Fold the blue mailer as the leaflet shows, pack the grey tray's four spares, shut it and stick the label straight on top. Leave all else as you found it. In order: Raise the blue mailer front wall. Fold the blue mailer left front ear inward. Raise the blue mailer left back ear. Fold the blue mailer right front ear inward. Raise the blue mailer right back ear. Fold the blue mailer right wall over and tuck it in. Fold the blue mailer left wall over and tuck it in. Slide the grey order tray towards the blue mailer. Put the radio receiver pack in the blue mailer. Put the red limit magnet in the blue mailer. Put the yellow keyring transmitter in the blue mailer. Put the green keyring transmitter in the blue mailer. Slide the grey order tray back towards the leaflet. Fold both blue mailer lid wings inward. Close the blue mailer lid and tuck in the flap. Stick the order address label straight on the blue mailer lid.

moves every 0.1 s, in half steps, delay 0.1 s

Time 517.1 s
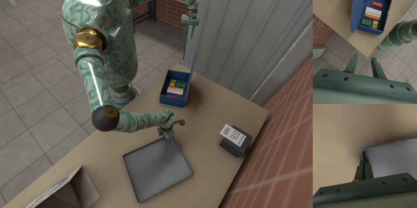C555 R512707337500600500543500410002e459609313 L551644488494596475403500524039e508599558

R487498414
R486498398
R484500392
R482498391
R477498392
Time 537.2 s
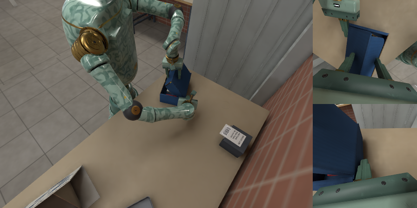C555 R551696405519550585598500479000e474643343 L525668418516599496405516528060e528607492

L485534506494500480500
L487534506493500478500
L489534505493500478496
L492534503494500480500
L494532502495500486500
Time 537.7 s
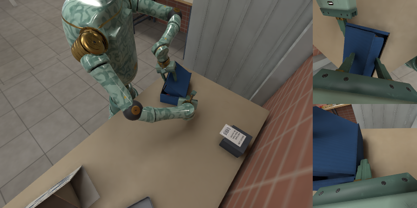C555 R551696405519550585598500479000e474643343 L521675419533594490410534527057e527611492

L494528502497500492500
L497522502499500496508
L498520501501500497500
L500514500
L500506500499500498500
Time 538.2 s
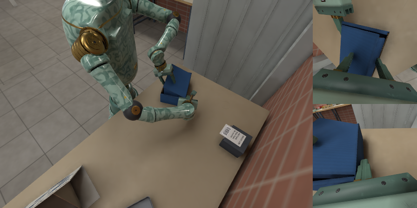C555 R551696405518550585598500479000e474643343 L520681419539592489412540527065e526616492

hold
hold
hold
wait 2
L492500503503498512500
L482502505508498526511
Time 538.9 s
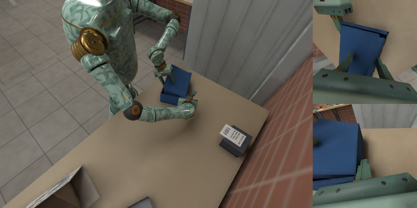C555 R551696405518550585598500479000e474643343 L519682419536593489411538526065e526616492

L477506506511498534500
L477510506509500535514
L479518505508500533500
L482524505509500530505
L488526503507500524500
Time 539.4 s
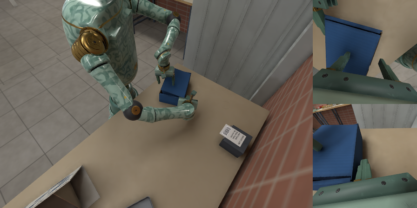C555 R551696405518550585598500479000e474643343 L515685420510599497405511528090e526617492

L494524502504500517500
L497518502
L498512501
L498510501
L498510501
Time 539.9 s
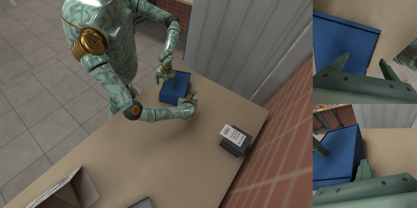C555 R550696405519550585598500479000e474643343 L514688421501600499404502528090e524620492

hold
hold
R504456492499502498500e497476471 L506474508501500504500
R508414480494504495500 L518442519499500506497
R508402456486510483500 L541436535493500505500
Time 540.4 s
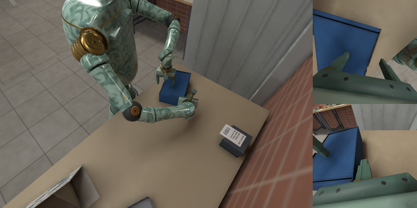C555 R551690404520550584597499477000e474641341 L515685422501600499404501528090e525619493

R507418432476518473510 L558456553489502502477
R513440409466526460507 L572470563487502502500
R522458393460530452500 L577476566487502502479
R530474388458532449506 L577480566488502503500e488502586
R537482388458532449512 L576480565488502503478e484504576
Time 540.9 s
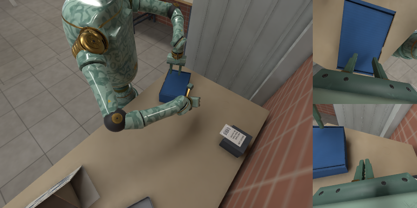C555 R556673379558559557582456463008e459626320 L534674438498599487405502530044e526613517

R544490390458532449500e456516492 L577480566488502501500
R548494392458532449506e455556516 L573482564488500501478
R551500390459532450500e459584540 L549488544491500501500
R551504390460532452506e470598562 L521494517
R546526408469528461500e489594573
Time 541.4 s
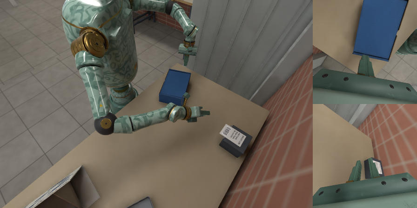C555 R570671351591537518541414470028e450639324 L548671451496598479405503531000e523613530

R542548437478522474500e510576575
R540568470488512486500
R538578491494506495500
R524560500 L498500501
R508530502501502502503
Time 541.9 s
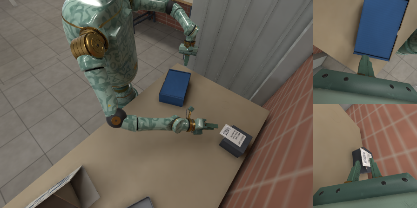C555 R580685343596526506527406477028e457650339 L548671451496598479405503531000e523613530

R500508500501502502500
hold
hold
hold
hold
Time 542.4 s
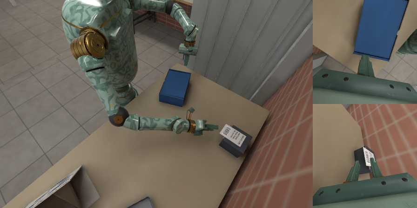C555 R580686343596527505527407476031e457651339 L548671451496598479405503530000e523613530

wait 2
R530508501
R558516504500500500495
R560514503
R540510502500500500491
R520504501
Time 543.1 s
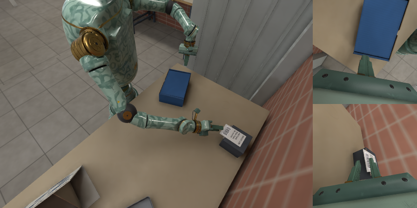C555 R590689344596526506527407476020e470647344 L549671451496598479405503530000e523613530

R507500500500500500480
R502500499
R502508499
R502512499
hold
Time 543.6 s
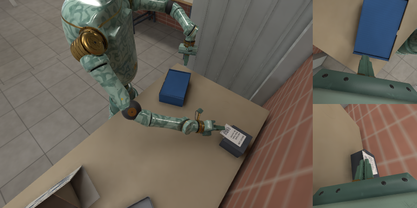C555 R592688344597525506525406477002e472647345 L548671451496598479405503531000e523613530

hold
R498492501
R495468503
R490450510 L500500500
R481428518
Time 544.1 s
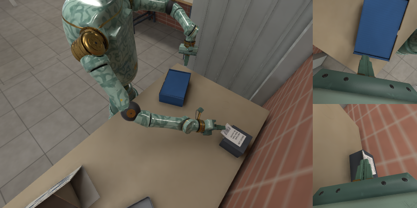C555 R592686344596526505526406477000e470646343 L549671451496598479405502530000e523613530

R469436533500496500500
R456456549499494498500
R442476568499490498500
R433488582498488497500
R427494588499486496500
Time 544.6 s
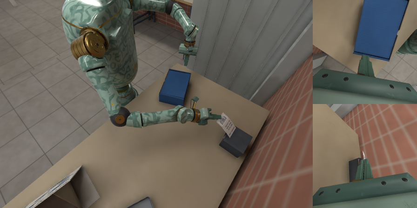C555 R580672357596526510528406479000e455651338 L548671451496598479405503531000e523613530

R425496590499486496500
R425498590499486496500
R425498590498486497500
R427498591498486497500
R427496591499486496500e444528536
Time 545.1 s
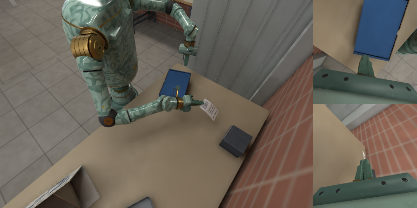C555 R562672377595524520527405483000e442657342 L548671451496598479405503531000e523613530

R427496591499486496500e444526538
R427496591499488496500e446520534
R425498590498488497500e449514535
R425498590498486497500e449512535
R427496591499486496500
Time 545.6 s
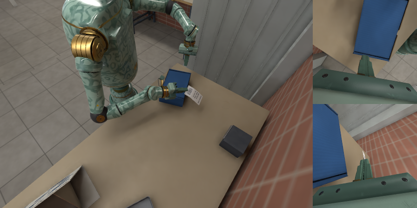C555 R541671403593521531526404488000e425663353 L548671451496598479405503531000e523613530

R427496588499486496500
R425496590499486498500
R431498583499486498500
R457498554
hold
